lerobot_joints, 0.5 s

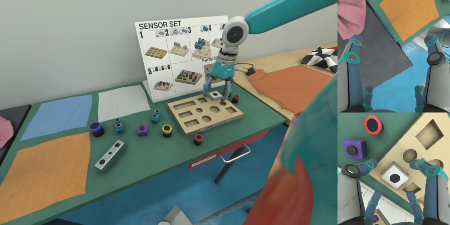R joints 20 80 -52 101 72 -59 -41, 335 -494 829, 1 -1 -100, 36 93 0, 79, tips 0 -47 124, 45 0 124, 0 46 124, -45 0 124. L joints 79 59 -73 103 -88 85 -42, 459 234 1051, 0 -1 -100, -21 -98 1, 126, tips 0 73 123, 73 0 123, 0 -73 123, -73 0 123. Torso joints 538. Base. Head -42 44. Camera 137 -55 1136, 53 -48 -70, -67 -74 0
{"right_j1.pos": 20.3, "right_j2.pos": 79.8, "right_j3.pos": -52.5, "right_j4.pos": 101.0, "right_j5.pos": 72.4, "right_j6.pos": -59.1, "right_j7.pos": -41.3, "right_grip.pos": 63, "right_thumb_x.pos": 0.0, "right_thumb_y.pos": -46.7, "right_thumb_z.pos": 123.7, "right_index_x.pos": 45.0, "right_index_y.pos": 0.0, "right_index_z.pos": 123.9, "right_middle_x.pos": 0.0, "right_middle_y.pos": 46.1, "right_middle_z.pos": 124.2, "right_ring_x.pos": -44.8, "right_ring_y.pos": 0.0, "right_ring_z.pos": 123.8, "left_j1.pos": 78.5, "left_j2.pos": 59.1, "left_j3.pos": -73.3, "left_j4.pos": 103.3, "left_j5.pos": -88.0, "left_j6.pos": 85.2, "left_j7.pos": -41.9, "left_grip.pos": 100, "left_thumb_x.pos": 0.0, "left_thumb_y.pos": 72.7, "left_thumb_z.pos": 123.1, "left_index_x.pos": 72.8, "left_index_y.pos": 0.0, "left_index_z.pos": 123.1, "left_middle_x.pos": 0.0, "left_middle_y.pos": -72.8, "left_middle_z.pos": 123.1, "left_ring_x.pos": -72.8, "left_ring_y.pos": 0.0, "left_ring_z.pos": 123.1, "t1.pos": 538.4, "forward.pos": 0.0, "left.pos": 0.0, "turn_left.pos": 0.0, "pan.pos": -42.1, "tilt.pos": 44.0}

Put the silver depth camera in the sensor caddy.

{"right_j1.pos": 20.6, "right_j2.pos": 82.5, "right_j3.pos": -51.3, "right_j4.pos": 103.8, "right_j5.pos": 74.2, "right_j6.pos": -60.4, "right_j7.pos": -40.8, "right_grip.pos": 84, "right_thumb_x.pos": 0.0, "right_thumb_y.pos": -59.9, "right_thumb_z.pos": 122.9, "right_index_x.pos": 60.1, "right_index_y.pos": 0.0, "right_index_z.pos": 122.9, "right_middle_x.pos": 0.0, "right_middle_y.pos": 59.6, "right_middle_z.pos": 123.4, "right_ring_x.pos": -59.5, "right_ring_y.pos": 0.0, "right_ring_z.pos": 123.4, "left_j1.pos": 78.5, "left_j2.pos": 59.1, "left_j3.pos": -73.3, "left_j4.pos": 103.3, "left_j5.pos": -88.0, "left_j6.pos": 85.1, "left_j7.pos": -41.9, "left_grip.pos": 100, "left_thumb_x.pos": 0.0, "left_thumb_y.pos": 72.7, "left_thumb_z.pos": 123.1, "left_index_x.pos": 72.8, "left_index_y.pos": 0.0, "left_index_z.pos": 123.1, "left_middle_x.pos": 0.0, "left_middle_y.pos": -72.8, "left_middle_z.pos": 123.1, "left_ring_x.pos": -72.8, "left_ring_y.pos": 0.0, "left_ring_z.pos": 123.1, "t1.pos": 538.4, "forward.pos": -0.2, "left.pos": 0.0, "turn_left.pos": 0.0, "pan.pos": -42.0, "tilt.pos": 44.0}
